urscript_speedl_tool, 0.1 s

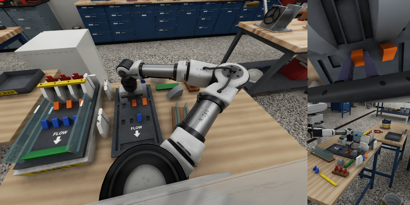R -115 472 375, 0 100 0, 98 0 18, 23. Base. Head -10 52. Camera 507, 0 78 62, 100 0 0

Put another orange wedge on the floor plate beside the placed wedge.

speedl(in_tool([0.000, 0.000, 0.000, 0.00, 0.00, 0.00]), a=5)
rq_move(179)
set_base([0.000, 0.000, 0.00])
set_head([0.00, 0.00])
